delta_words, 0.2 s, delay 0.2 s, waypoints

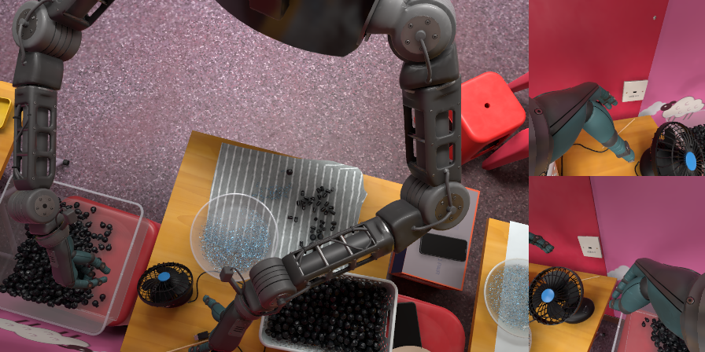R -359 1021 25, 58 81 -14, -24 1 -97, 0, tips 16 38 125, 16 56 125, 6 44 75, -10 40 66. L -126 980 -81, -59 80 7, 19 6 98, 92, tips 15 7 125, 21 -100 126, 4 -100 125, -12 -101 122. Base. Camera 1150, 1 97 24, 100 -1 0

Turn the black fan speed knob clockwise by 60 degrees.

R left 1 up 1 near 4t500499500i500500501m500500499r500500500 L right 0 tipaway 0 close 1t499500500i500500500m500500500r500500499 B500500500
